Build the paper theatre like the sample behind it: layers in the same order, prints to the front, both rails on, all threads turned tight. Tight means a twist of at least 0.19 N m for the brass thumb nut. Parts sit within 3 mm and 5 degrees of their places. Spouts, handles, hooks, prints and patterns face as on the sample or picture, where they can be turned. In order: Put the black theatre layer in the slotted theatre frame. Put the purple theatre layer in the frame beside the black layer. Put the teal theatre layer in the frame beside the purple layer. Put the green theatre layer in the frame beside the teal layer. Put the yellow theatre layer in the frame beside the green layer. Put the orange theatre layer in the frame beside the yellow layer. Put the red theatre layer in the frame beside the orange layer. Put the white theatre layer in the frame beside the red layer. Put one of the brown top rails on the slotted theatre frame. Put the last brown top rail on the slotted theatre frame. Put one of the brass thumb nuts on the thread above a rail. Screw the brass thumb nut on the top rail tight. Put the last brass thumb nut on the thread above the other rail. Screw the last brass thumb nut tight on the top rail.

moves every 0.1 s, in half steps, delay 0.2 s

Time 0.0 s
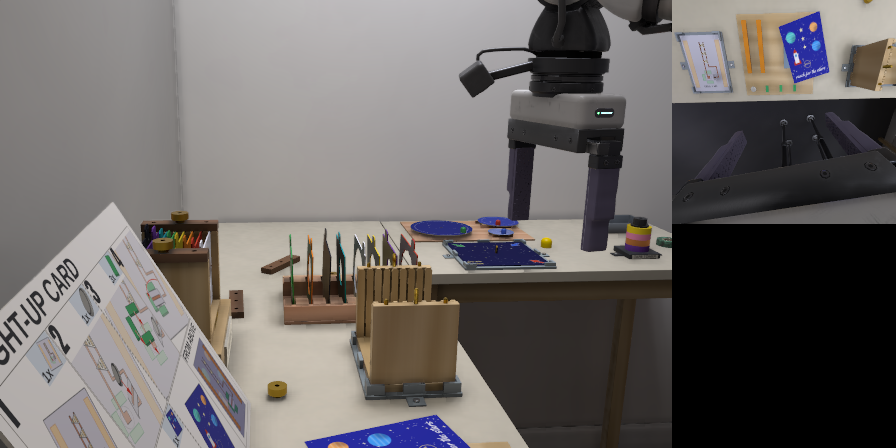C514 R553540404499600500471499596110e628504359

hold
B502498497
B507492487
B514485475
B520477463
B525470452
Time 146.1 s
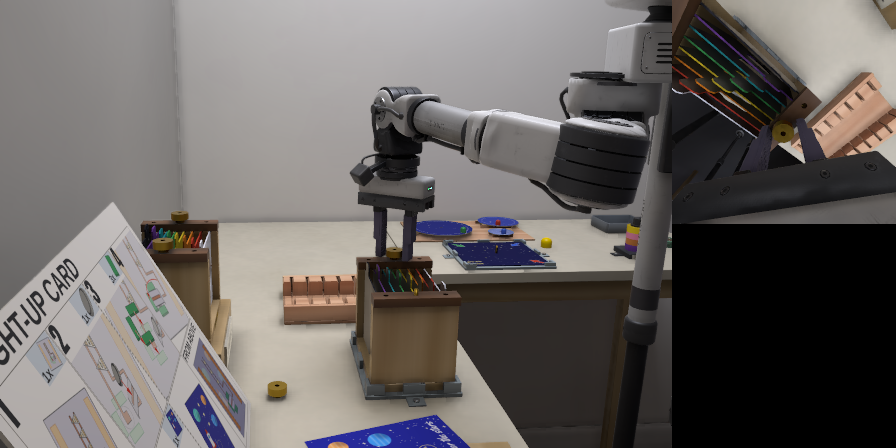C514 R524577506499600501405499531036e572526429

R500500500502388499500e503488501
R500500500500388500500
R500500500500388500500
R500500500500388500500
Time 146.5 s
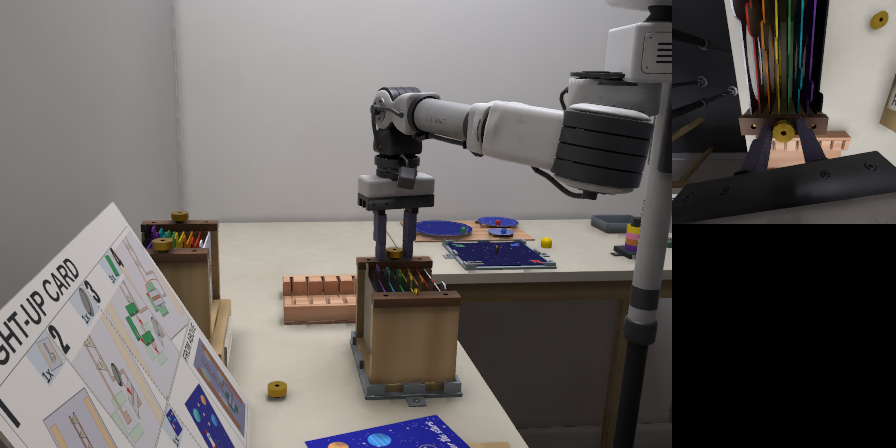C514 R524577506499600501419499441036e573522429

R500500500500388500500e503484501
R500500500500390500500
R501500502500390500500
R500500500500388500500
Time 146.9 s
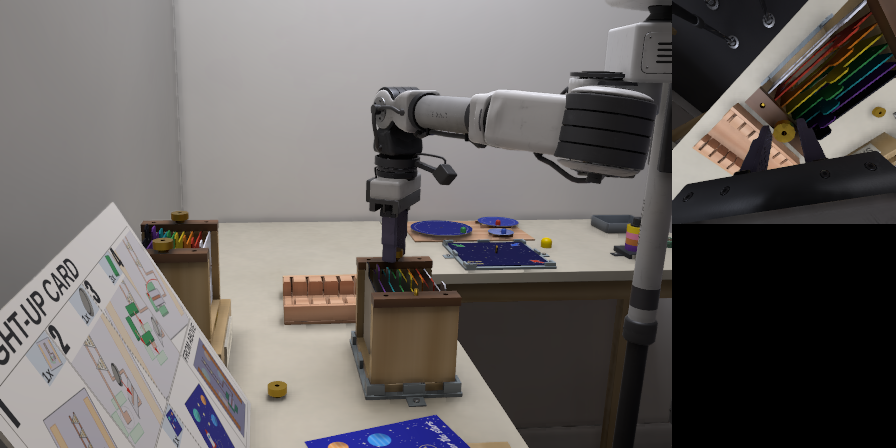C514 R524577506499600501479500402036e573518429

R500500500502388499500
R500500500502396499500e505480501
R500500500500412500500
R500500500500440500500
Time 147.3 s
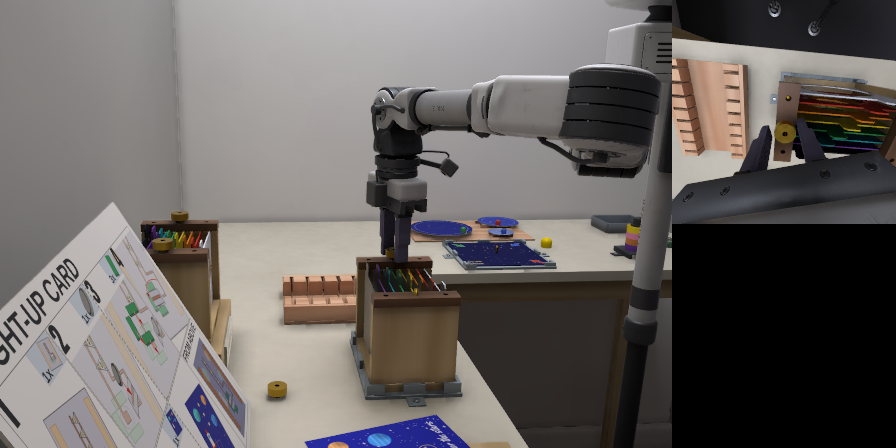C514 R524577506499600501563502422036e574512430

R500500500500472500500
hold
hold
R500500500500502500494
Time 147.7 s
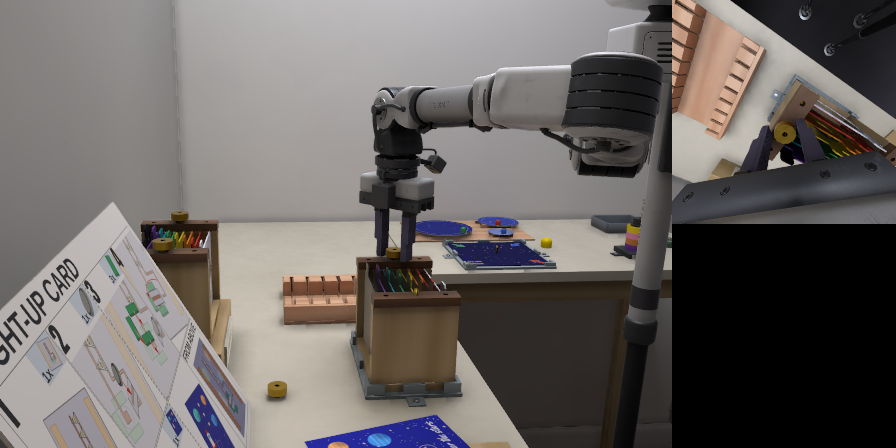C514 R524577506499600501577502436036e574510430

hold
hold
R500500500500500500494
hold
R500500500500500500494
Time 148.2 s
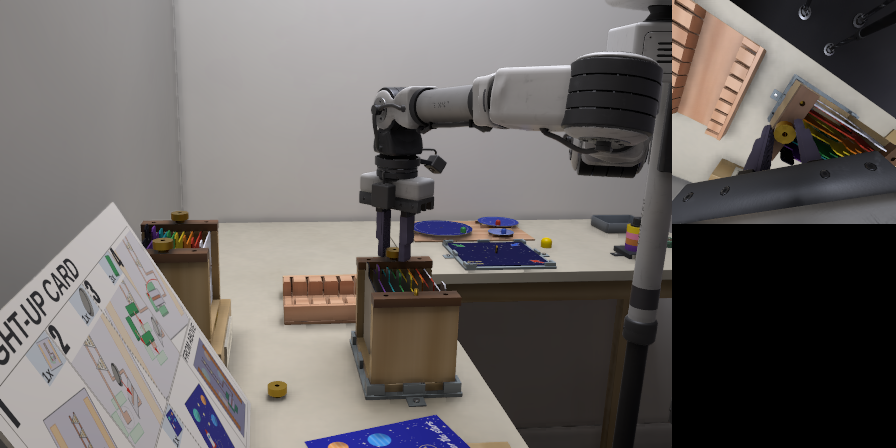C514 R525577506499600501576502435026e575510430

hold
R498500501500500500494
R498500501500506500500
R498500501500532500500
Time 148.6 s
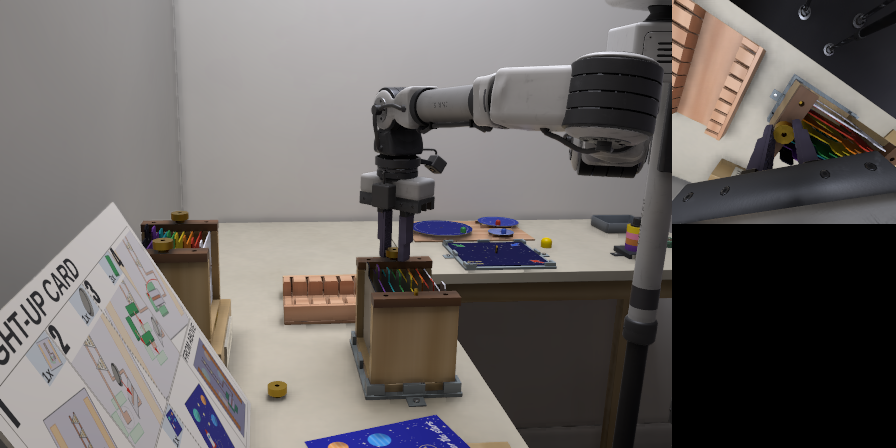C514 R525577506499600501576502435025e575510430

R500500500500564500500e496520498
R498500501500590500500
R498500501500606500500
R498500501501612502500
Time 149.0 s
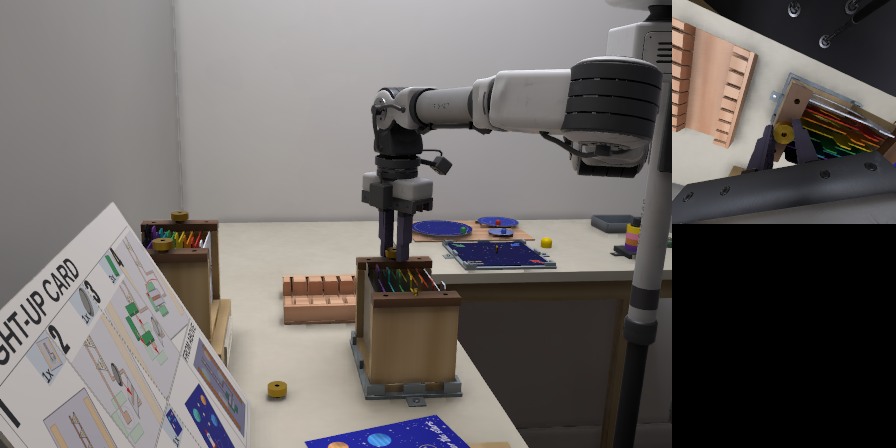C514 R525577506499600501552501415025e574513429

R499500503501612502500
R499500503501612502500
R499500503501612502500
R499500503501614502500
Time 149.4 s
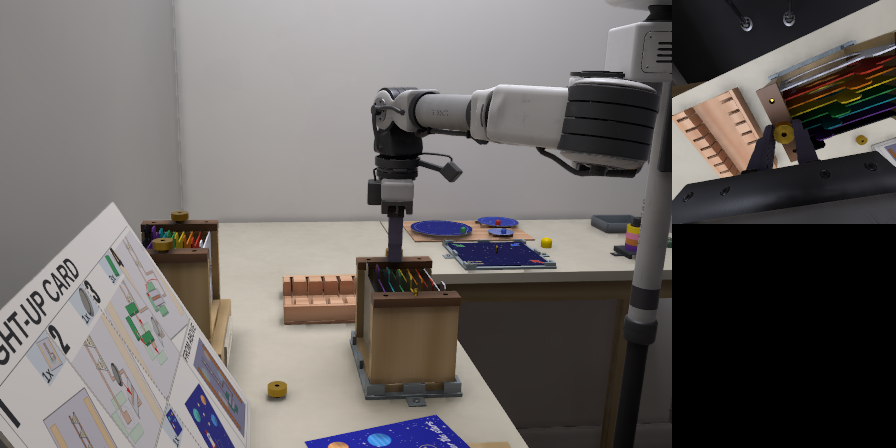C514 R525577506499600501473500404025e573518429

R499500503501614502500e496526500
R499500503501612502500
R499500503501612502500
R499500503501614502500
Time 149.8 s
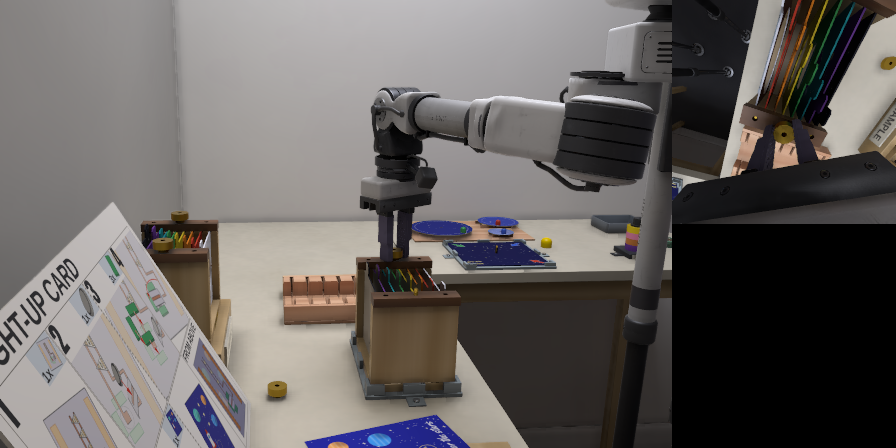C514 R525577506499600501411499455025e573523428

R500500504500614500500
R500498504501614502500
R499498503501612502500
R499500503501612502500
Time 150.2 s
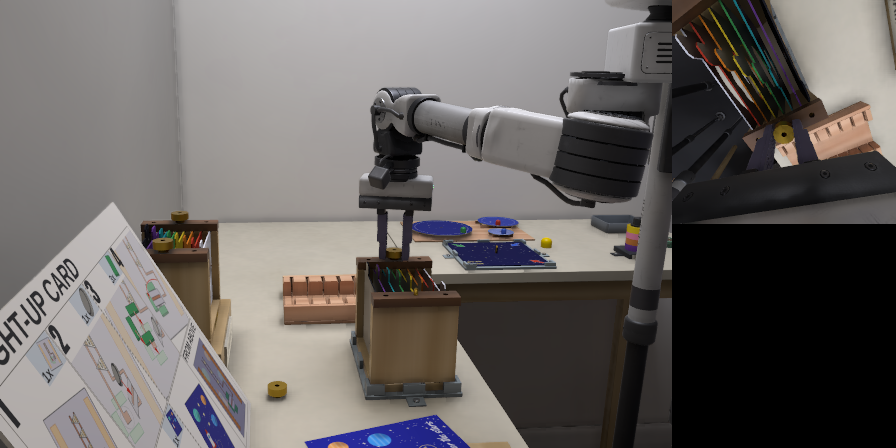C514 R524577506499600500407499536025e572526428

R500500504501614502500
R500500504501614502500
R499500503500612500500
R499500503500602500500
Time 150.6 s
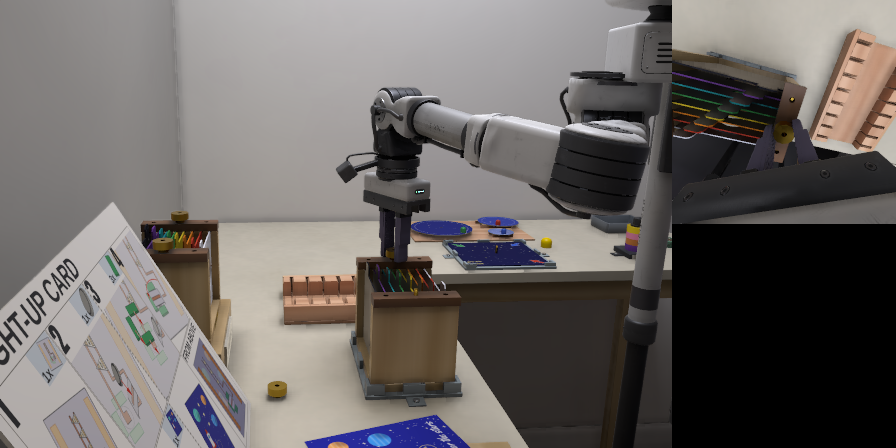C514 R524577506499600501473499596025e572529428

R499500503501586502500
R501500502501552502500e498514504
R501500502500522500500
R501500502500506500504
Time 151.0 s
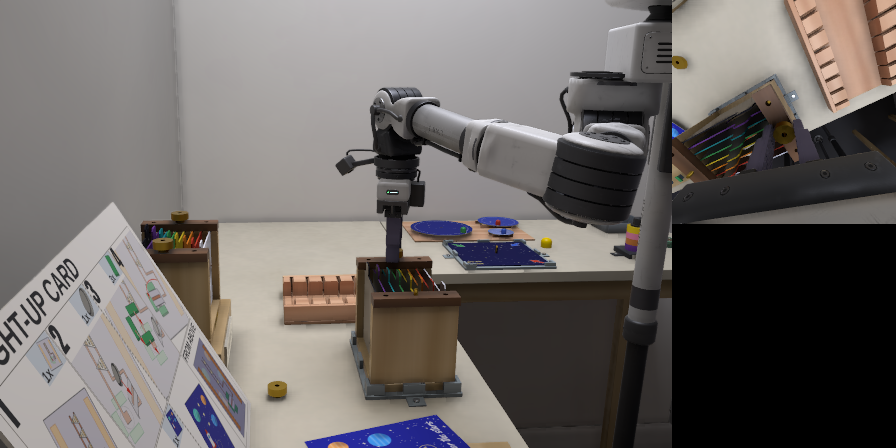C514 R524577506499600501528499596027e571532429

hold
hold
hold
hold
hold
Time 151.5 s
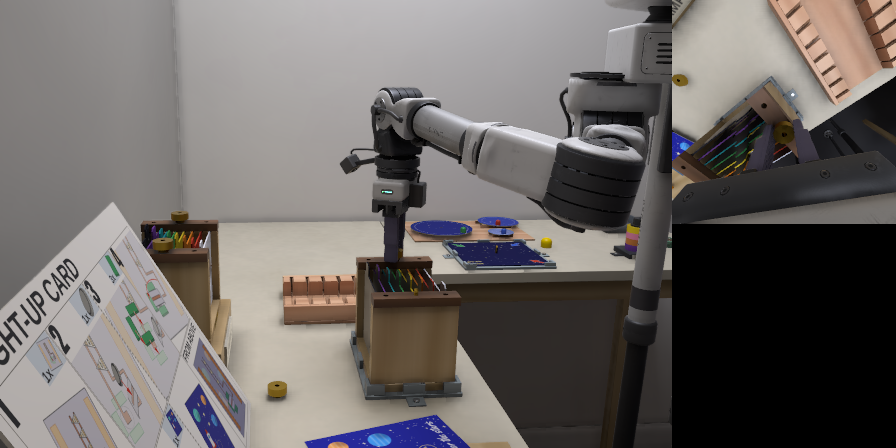C514 R524577506499600501532500595026e571532429

hold
R501500502500500500516
hold
hold
R500500500
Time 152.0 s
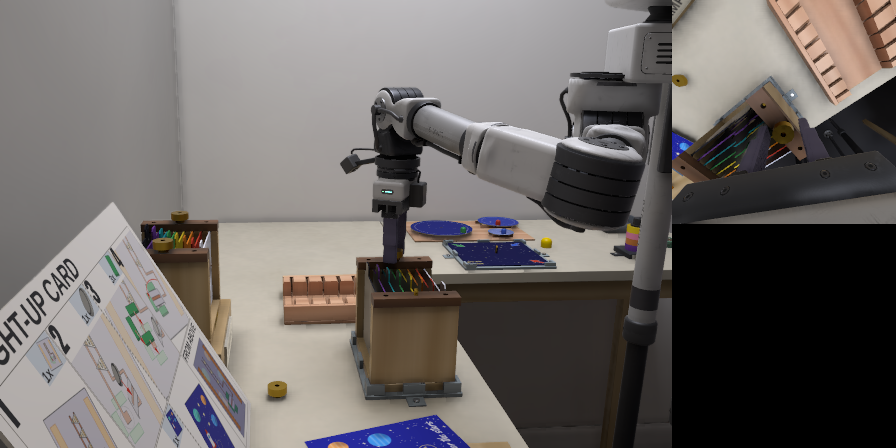C514 R524577506499600501533500595042e571532429

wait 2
R500484500
R499466498e506442499
R495448496500498500500e505430501
R487440487500496500500
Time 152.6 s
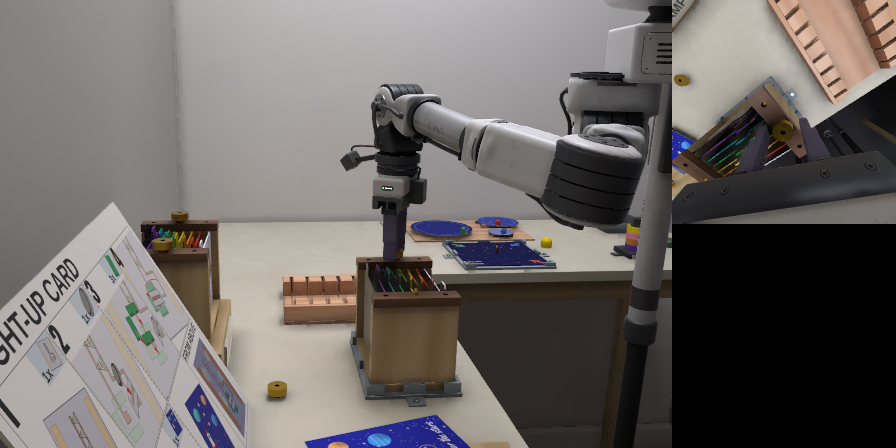C514 R524574506499600501533500595042e572527429

R464470463502490499500
R439508438500482500500
R429532429500480500500
R429540429500480500500
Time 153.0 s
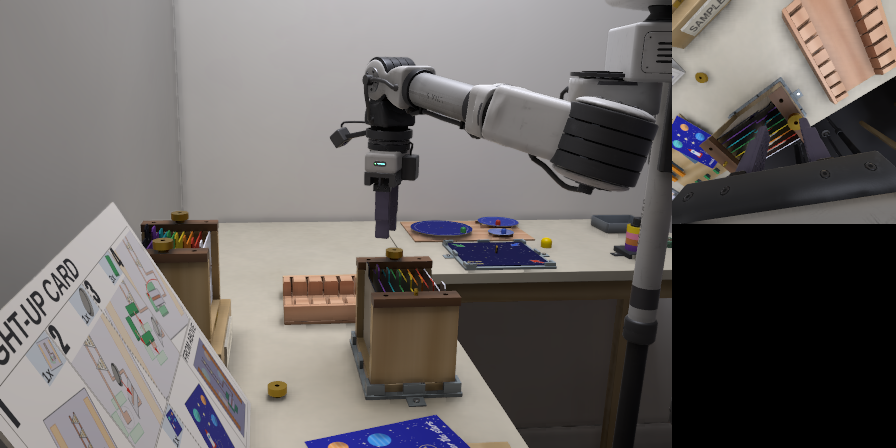C514 R517567499499600501525499597042e574523428

R429542429500478500500
R430542430500478500500
R431544432500480500500
R435548434499482503500
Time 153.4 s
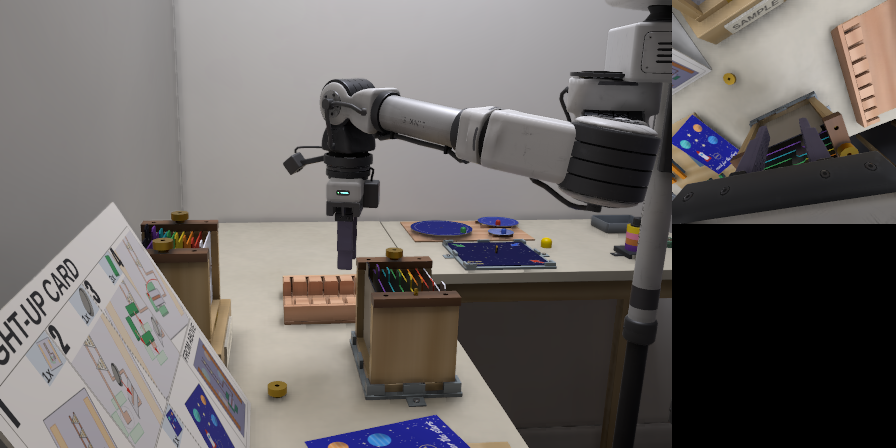C514 R502576483499600501510499600042e574527428

R439550438499482503500
R444552445498484501500
R449554451498486501500
R456558459498488501500
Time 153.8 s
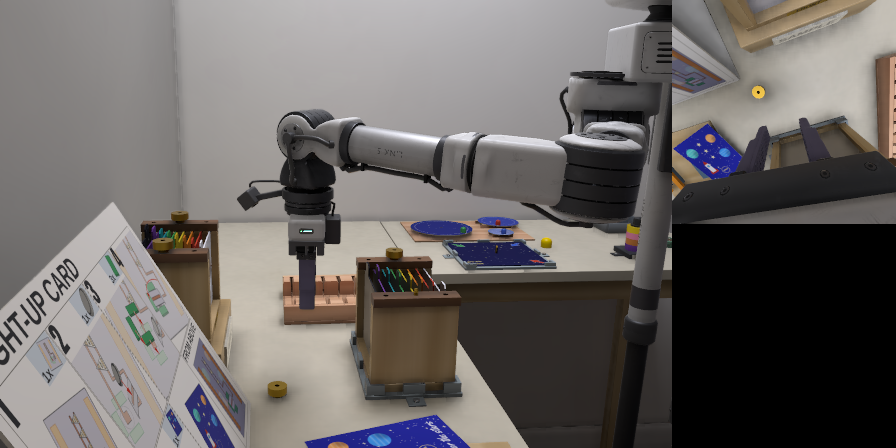C514 R487588469499600501495499600042e570532429

R467562469500490500500
R477564477501492502500
R487556489
R493542497
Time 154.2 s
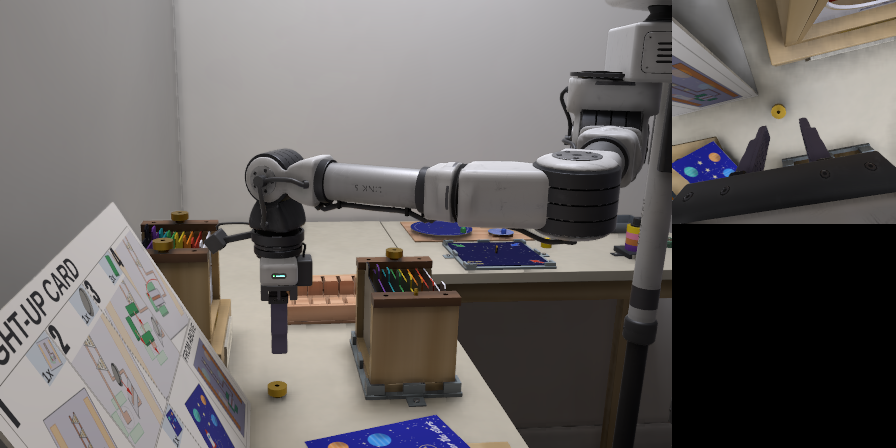C514 R481600463499600502489498599042e567538431

R499524498
R500510500
hold
R500500500
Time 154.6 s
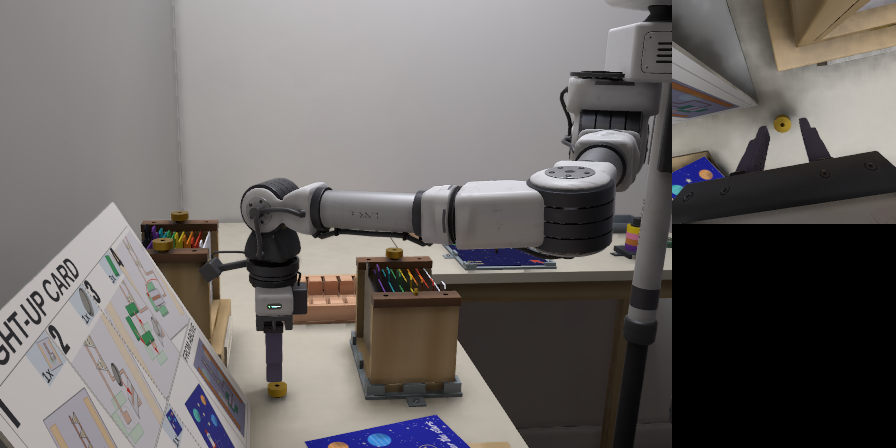C514 R480606462499600501488498599042e567541432

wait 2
R503508498
R505518497
R505526497
R502528499
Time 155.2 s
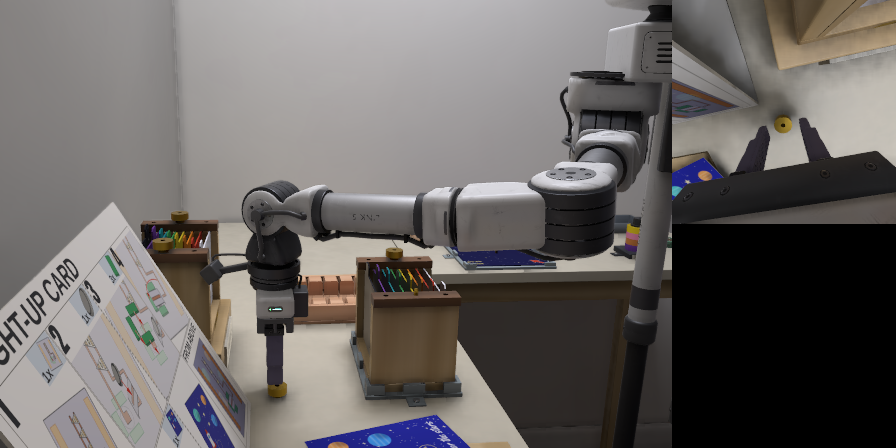C514 R481608462499600501488499599042e567542431

R500526500
R501520502
hold
R500504500
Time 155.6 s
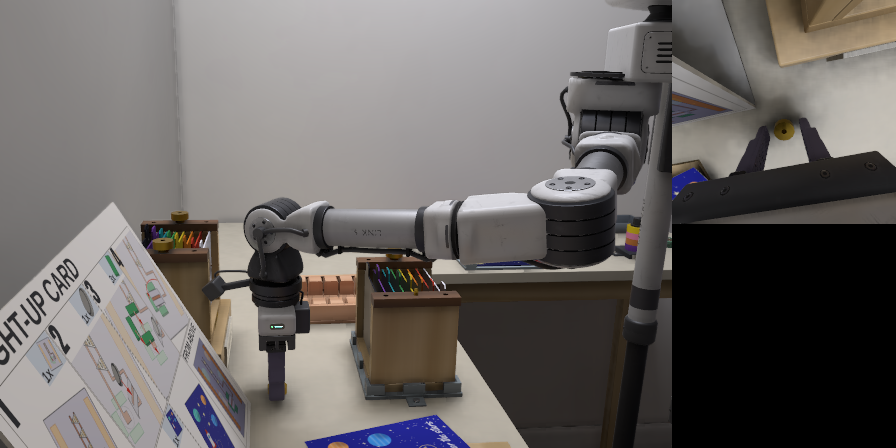C514 R481613462499600501488498599042e568544432

hold
R500500500
R500498500498500501460
R500500500498500501460
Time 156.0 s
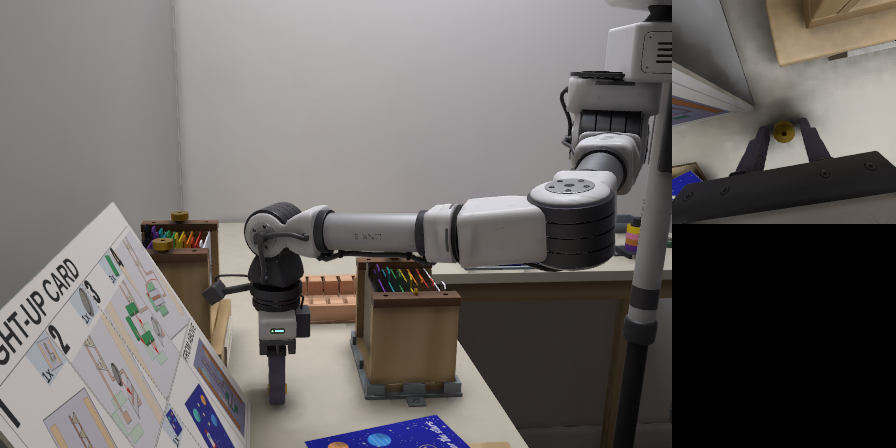C514 R481613461498600501488499599042e568544432

R500500500500500500460
hold
hold
R500500500500500500472
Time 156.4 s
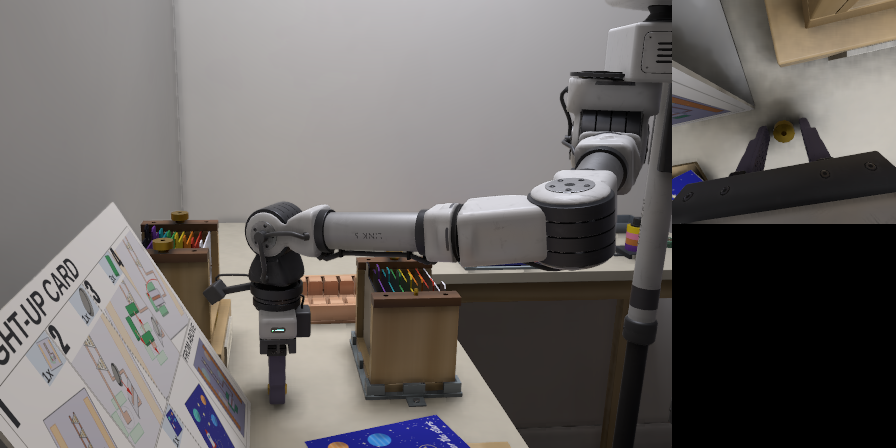C514 R481613461498600501488499599028e568544432

R500498500
R500486500
R500470500e499490498
R503448501e502482496
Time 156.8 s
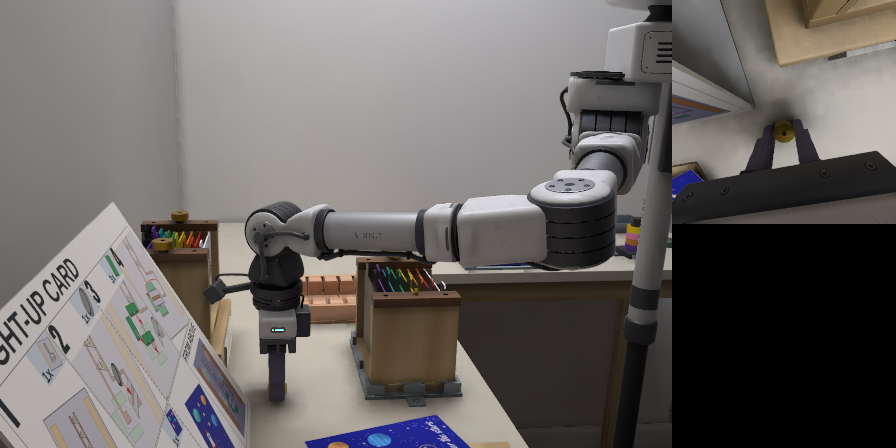C514 R481611461498600501488499599026e568544431

R507430500
R519414500499494498500
R532408502499490498500
R548410502502486499500
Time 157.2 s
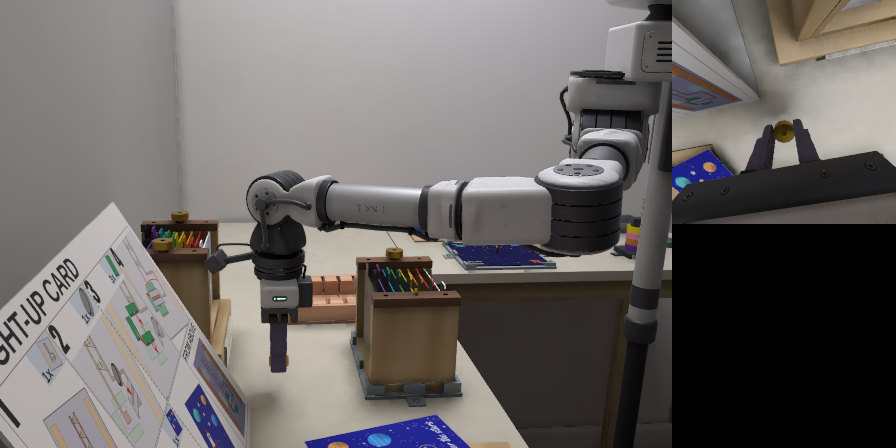C514 R483598462498600500487499599026e569537430

R560418503502482499500
R572428503502478499500
R580436505501476497500e565474480
R587444506501474497500e570478481
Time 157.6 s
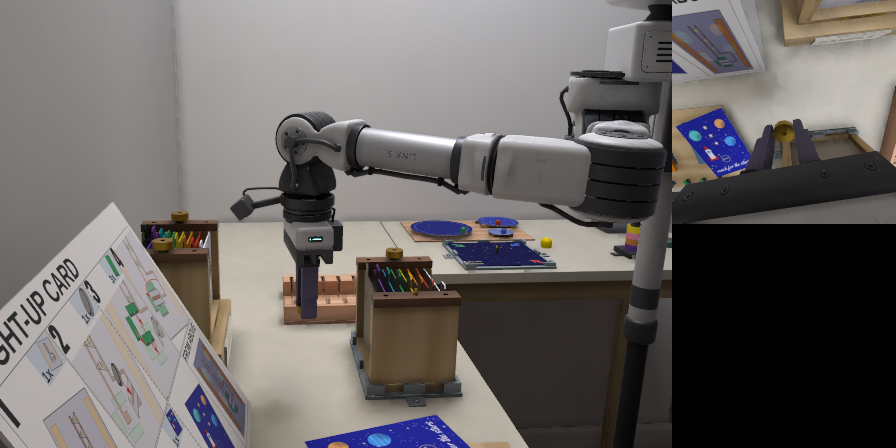C514 R495580462498600501474499597026e580528426

R590450506501472497500e576480482
R592452505500472500500e574480488
R589458505502472499500e576482491
R579474504502476499500e570488495
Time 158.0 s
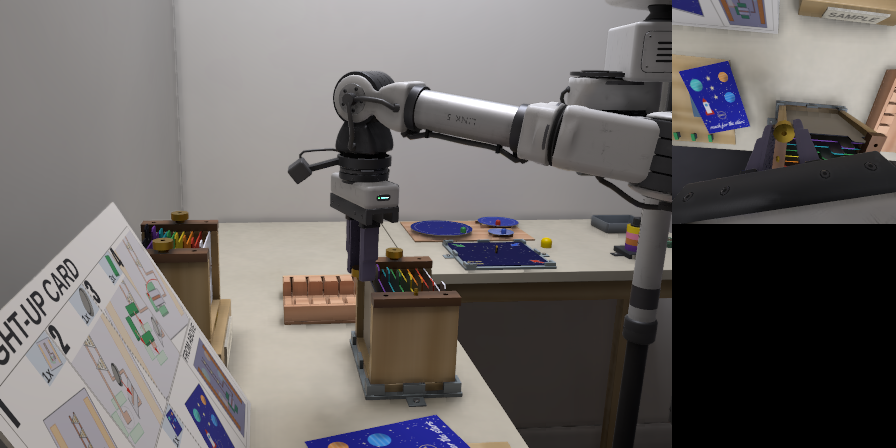C514 R515568463498600500455499589026e596524422

R566494505501480497500e564478498
R539512502501488497500e543470502
R514522501502488499500e518482503
R500518500500454500500
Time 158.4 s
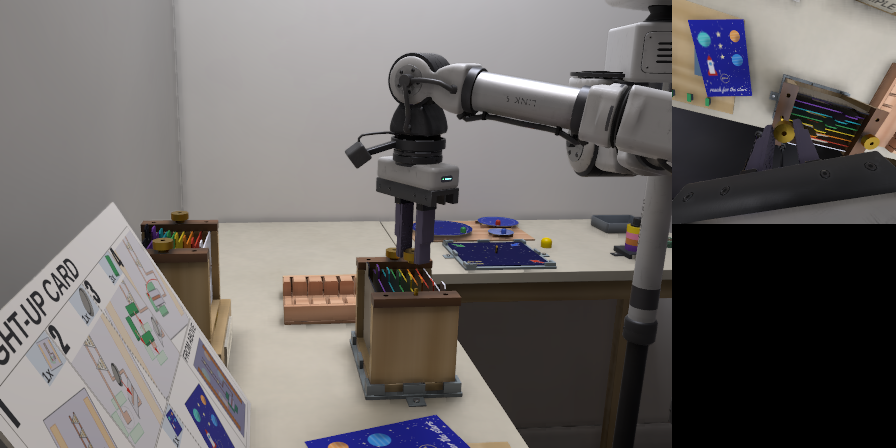C514 R528566464499600501443499582026e609519422

R500508500500416500500
R500500500500396500500
R500498500502390499500
R500500500502388499500
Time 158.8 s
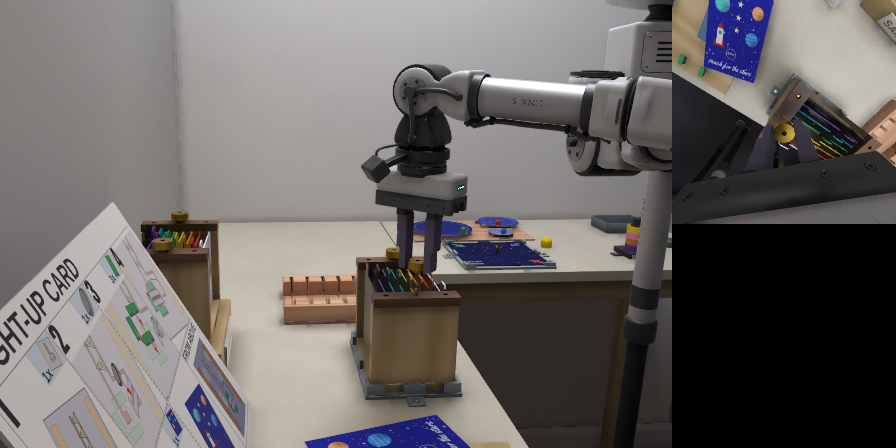C514 R528568464498600501409498542026e610515422

R500500500500390500500
R500500500500390500500e500486504
R500498500502388499500
R500500500502388499500
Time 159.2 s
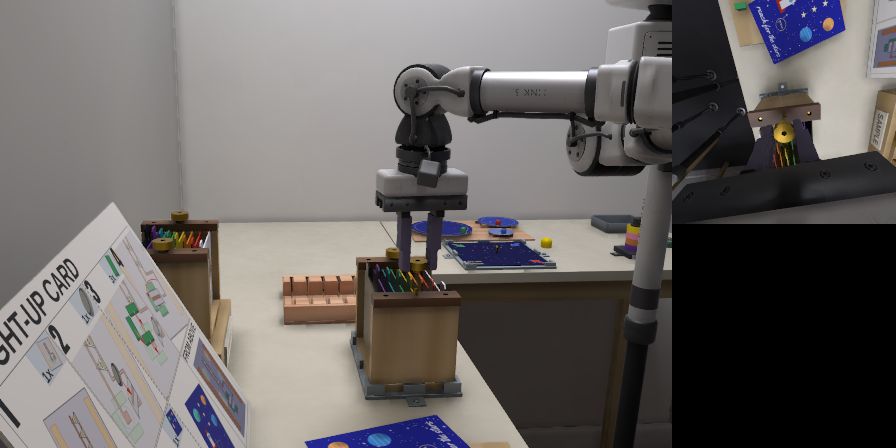C514 R528568464498600501408499461026e611509423

R500500500501388497500
R500500500499388498500
R500498500500388500500e502472511
R500498500500390500500e503484505
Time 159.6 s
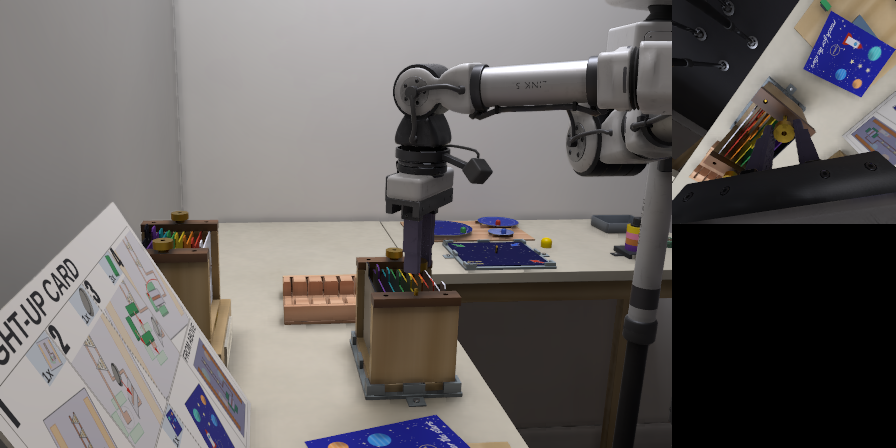C514 R528568464499600501467500406026e611502425

R500500500502390499500e501508497
R500500500502388499500e502504499
R500500500499388498500e499506498
R500500500499388498500e497504499
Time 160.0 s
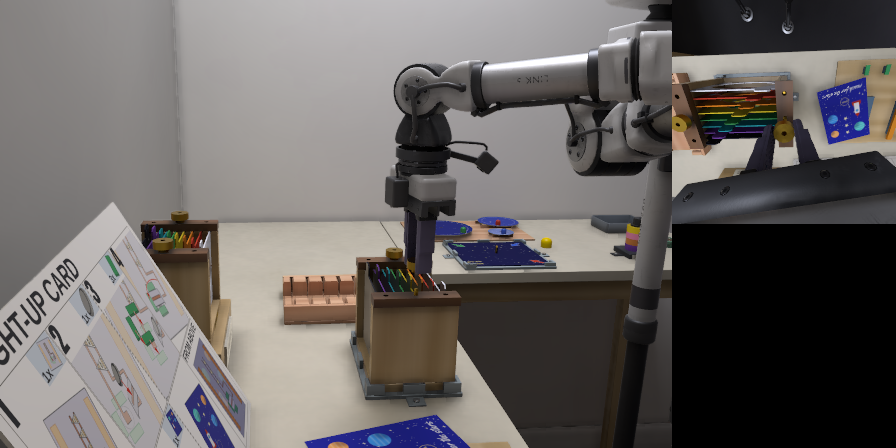C514 R528568464498600502548502412026e612501426

R500500500499388498500e498496501
R500500500501388497500e498508497
R500500500502390499500
R500500500500392500500e501498502
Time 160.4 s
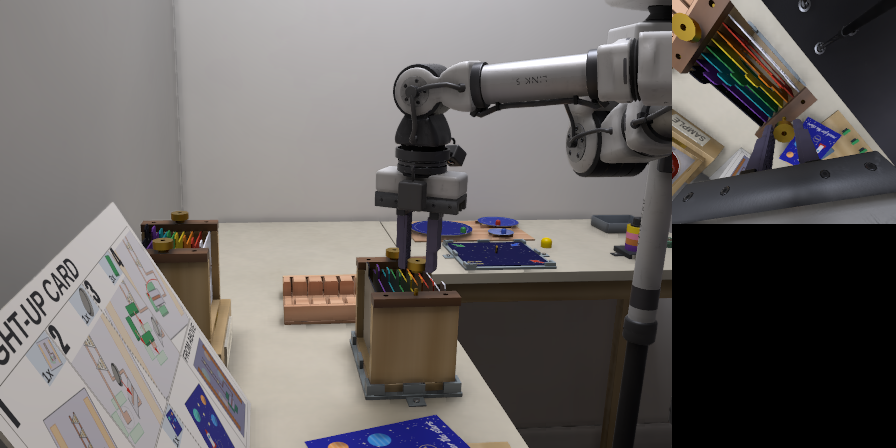C514 R528568464499600501597501476026e611502425

R500498500499400498500e499504498
R500500500500434500500
R500500500500474500500
R500500500500494500500
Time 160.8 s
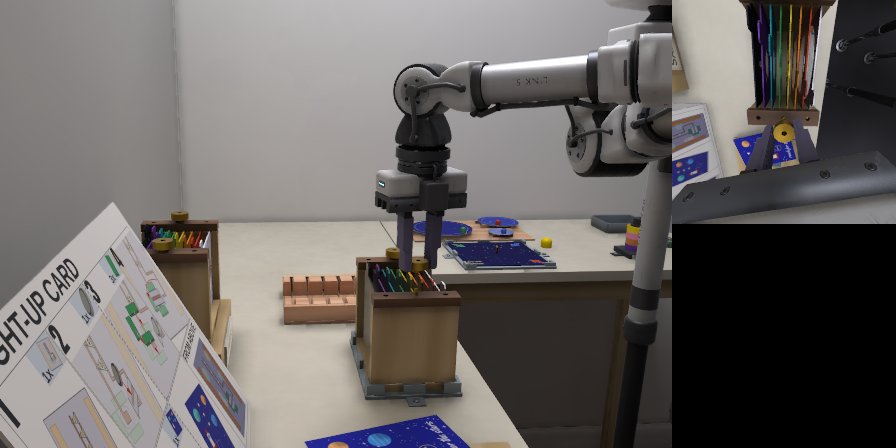C514 R528568464498600501590501543026e612502426

hold
hold
hold
R500508500
R500518500
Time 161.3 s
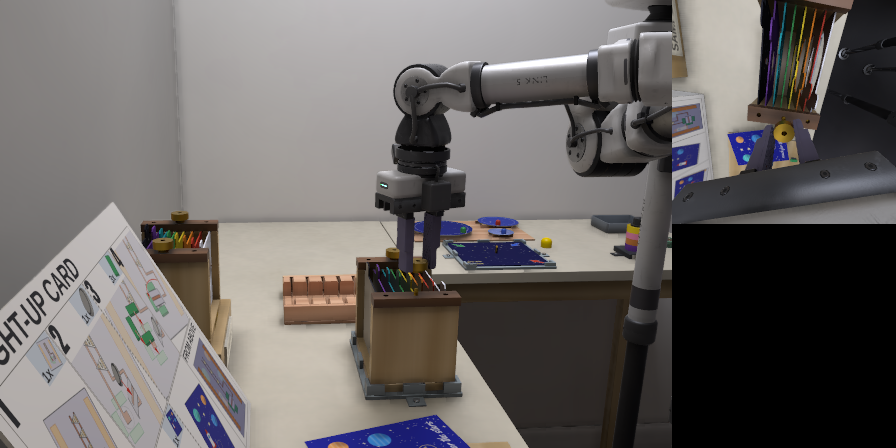C514 R528568464498600501589501545026e611502426

R498524501502500499500
R498524501
R497518499
R499512498
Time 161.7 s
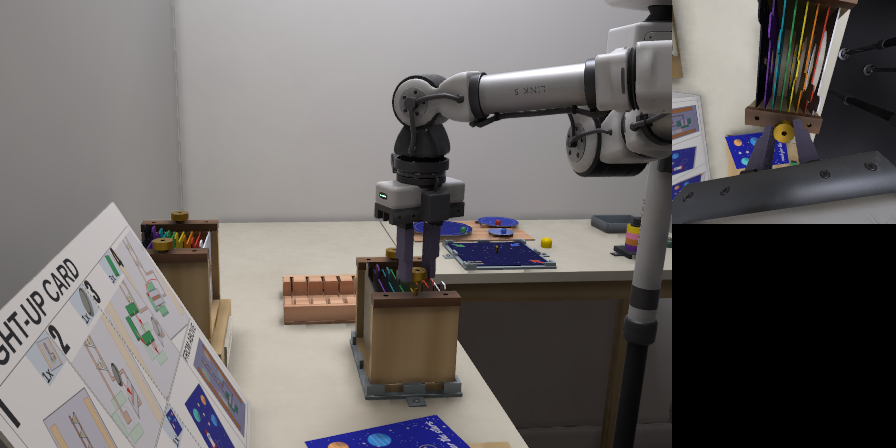C514 R528573464499600502589500545026e611504425

R500508500
R500506500
R500504500
R500502500
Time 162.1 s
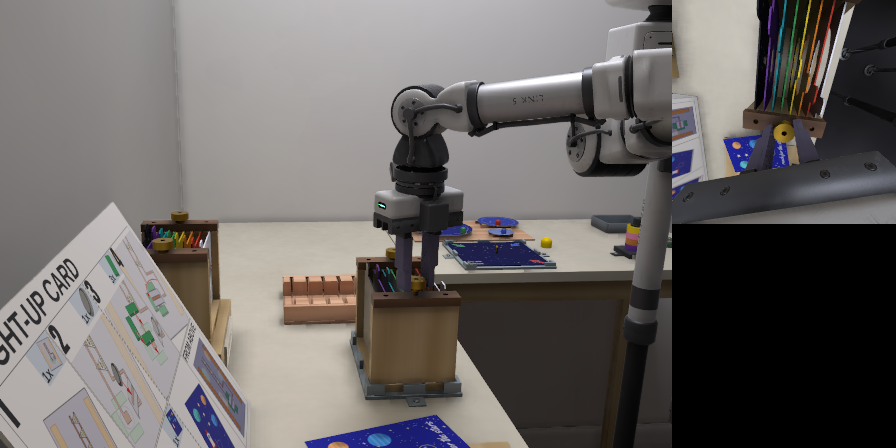C514 R528575464499600502589500545026e610505425

hold
hold
R500500500500540500500
R500500500500582500500e498528492
R500500500499604503500
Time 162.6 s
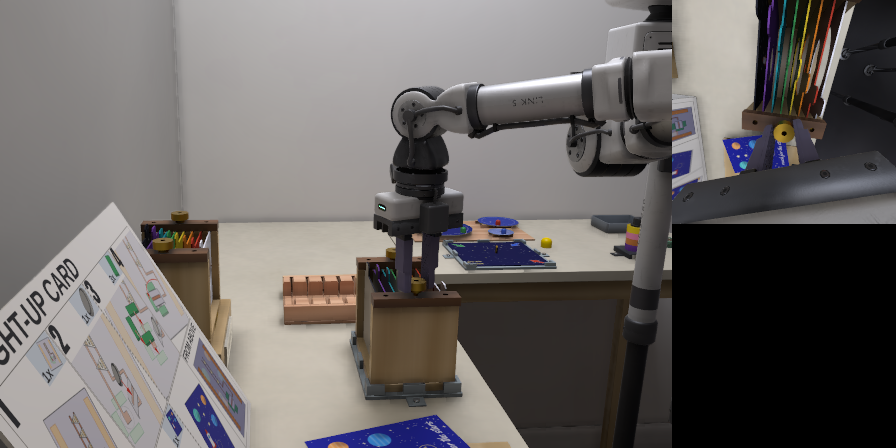C514 R528575464499600502591500542026e610505424

R498500501499610503500
R498500501501610502500
R498500501502612503500
R497500499502612503500
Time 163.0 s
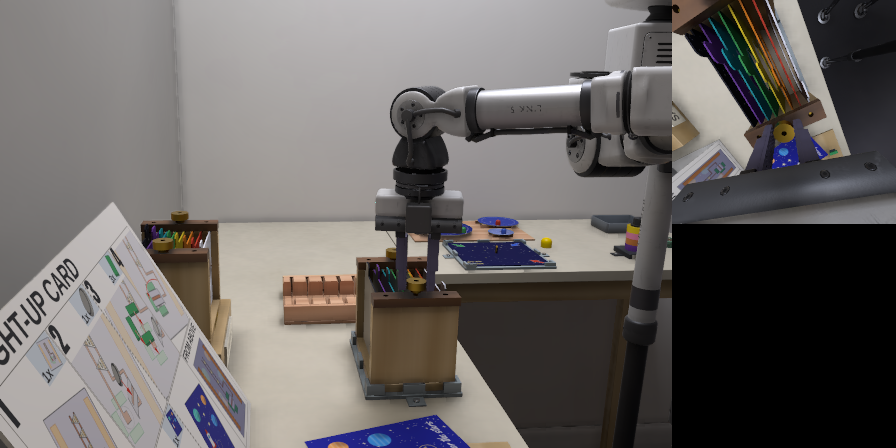C514 R528575464500600501594500467026e609512423

R497500499502612503500
R498502501502612503500
R497502502502612503500
R497500502504612502500
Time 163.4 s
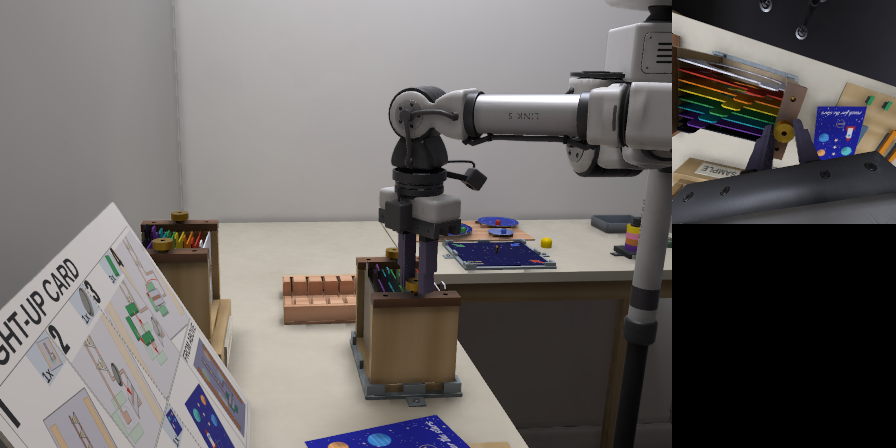C514 R528575464500600500539500408026e609517422

R497500502505612504500
R497502502505612504500
R498502501504612502500
R498502504503612501500
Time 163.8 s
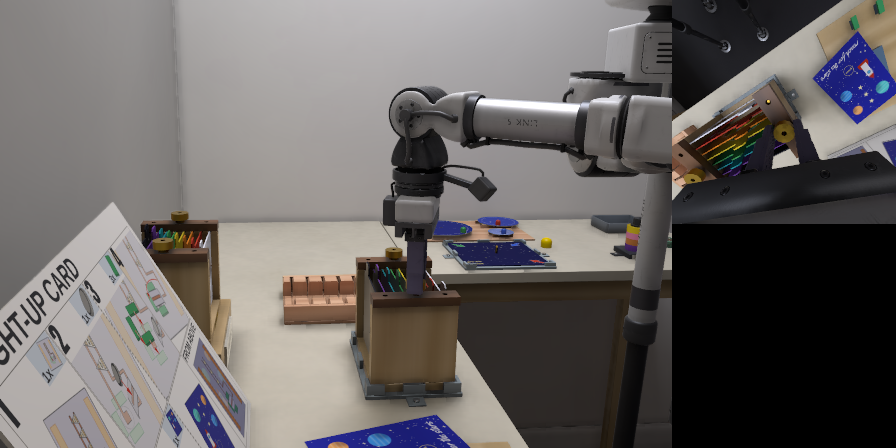C514 R528575464500600501458500409026e609521421

R498502504503612501500
R498502504503612501500
R499502503503612501500
R499500503504612502500
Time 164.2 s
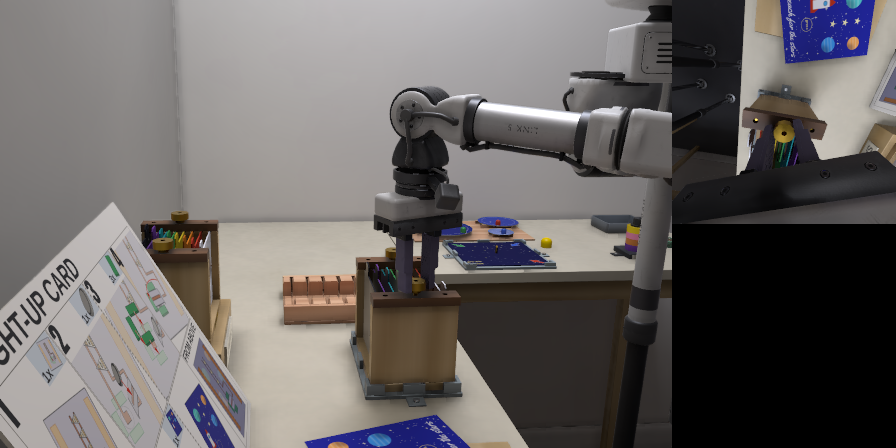C514 R528575463500600500404500470026e608525421

R499500503503612501500
R498500504501612502500
R498500504502612503500
R499500503501612502500
